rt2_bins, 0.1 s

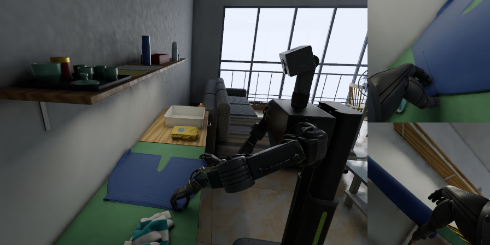R 450 -277 775, 90 0 -43, 43 0 90, 79, tips 13 -7 104, 18 84 105, 3 85 105, -10 85 102, -24 85 87. L 530 141 794, 0 0 -100, -100 0 0, 37, tips 13 -15 105, 18 -64 105, 3 -65 105, -10 -64 102, -23 -66 92. Base. Camera 412 910 1500, 14 -93 -35, -99 -15 2

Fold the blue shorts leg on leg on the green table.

0 127 128 129 128 128 128 33 128 130 127 128 126 128 128 127 128 128 127 128 128 126 129 128 128 128 128 128 128 164 128 128 128 128 129 128 128 129 128 128 129 128 128 129 128 128 128 128
